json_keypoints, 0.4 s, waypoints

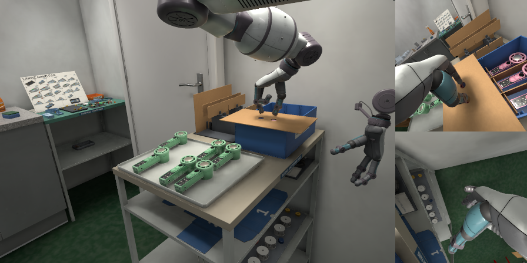R 302 -120 789, 39 72 -57, -41 -42 -81, 119, tips 21 -14 152, 30 130 154, 6 130 155. L 550 10 981, 3 0 -100, -95 -30 -3, 18, tips 21 -31 153, 22 -85 155, 9 -54 92. Base. Camera -59 763 1237, 78 -53 -33, -58 -81 -7
{"right": {"points": [255.7, -206.8, 857.9, 330.8, -90.9, 845.0, 273.5, -149.6, 732.8], "thumb": [21.3, -13.6, 151.9], "index": [29.9, 129.6, 153.6], "middle": [5.7, 130.3, 154.5]}, "left": {"points": [546.4, 9.7, 1101.2, 532.1, 4.4, 980.6, 568.5, 15.7, 981.8], "thumb": [21.4, -31.3, 153.1], "index": [22.5, -85.2, 154.7], "middle": [8.8, -54.4, 92.3]}, "base": [0.0, 0.0, 0.000]}

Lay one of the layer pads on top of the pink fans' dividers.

{"right": {"points": [255.7, -206.6, 857.9, 330.8, -90.8, 845.0, 273.5, -149.5, 732.8], "thumb": [21.2, -13.5, 151.9], "index": [30.0, 129.5, 153.6], "middle": [5.7, 130.2, 154.5]}, "left": {"points": [546.5, 12.7, 1073.6, 531.7, 8.2, 953.1, 567.9, 19.8, 954.3], "thumb": [21.7, -31.7, 153.1], "index": [22.2, -85.2, 154.7], "middle": [8.8, -54.5, 92.3]}, "base": [-0.1, 0.1, 0.000]}
